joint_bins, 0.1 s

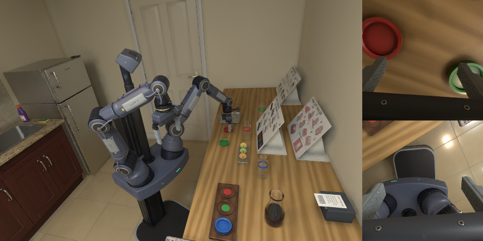R joints -29 13 13 66 -19 114 35, 359 -114 505, 0 0 -100, 0 -100 0, 110. L joints 56 27 -20 88 6 46 -35, 205 648 84, 2 1 -100, 66 -75 1, 102. Torso joints 568. Base. Camera 952 -629 991, -62 62 -48, 75 64 -13

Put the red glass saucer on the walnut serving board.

128 128 128 128 128 128 128 255 137 137 129 110 132 137 123 237 128 128 128 128
